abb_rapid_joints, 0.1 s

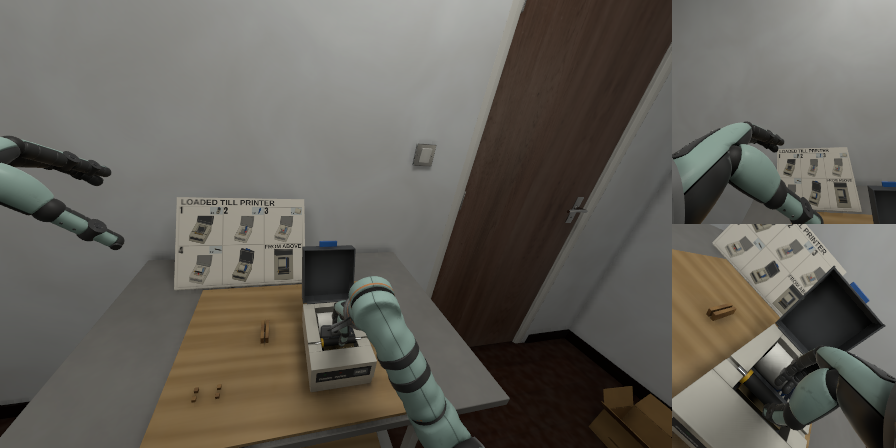R joints 28 27 8 125 68 -141 84, 481 -319 908, 1 2 -100, 94 -34 0, 24, tips 13 21 104, 18 57 105, 3 57 105. L joints 96 55 -38 125 79 -93 133, 476 8 1266, 37 -70 -61, -91 -13 -40, 81, tips 13 10 103, 18 -89 104, 3 -89 105. Torso joints 211. Base. Camera 162 -52 1368, 74 -53 -41, -54 -84 9
T_ROB_R: MoveAbsJ [27.6,26.9,7.5,125.4,68.3,-141.0,83.7], vmax, fine, tool0;
T_ROB_R: g_MoveTo 23.6;
T_ROB_R: Set_thumb [12.9,21.1,104.4];
T_ROB_R: Set_index [17.9,57.3,105.5];
T_ROB_R: Set_middle [3.4,57.3,105.0];
T_ROB_L: MoveAbsJ [96.4,55.4,-37.8,124.9,79.3,-93.0,133.4], vmax, fine, tool0;
T_ROB_L: g_MoveTo 80.6;
T_ROB_L: Set_thumb [12.7,10.2,103.3];
T_ROB_L: Set_index [17.8,-89.0,104.3];
T_ROB_L: Set_middle [3.4,-89.5,105.3];
Set_torso [211.3];
Set_base [0.0,0.0,0.0];

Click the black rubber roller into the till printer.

T_ROB_R: MoveAbsJ [33.1,29.8,8.6,124.8,76.8,-148.9,90.4], vmax, fine, tool0;
T_ROB_R: g_MoveTo 30.6;
T_ROB_R: Set_thumb [12.9,17.6,104.4];
T_ROB_R: Set_index [17.9,60.6,105.4];
T_ROB_R: Set_middle [3.4,60.6,105.0];
T_ROB_L: MoveAbsJ [96.4,55.3,-37.8,124.9,79.3,-93.0,133.3], vmax, fine, tool0;
Set_base [-0.1,-0.1,0.0];
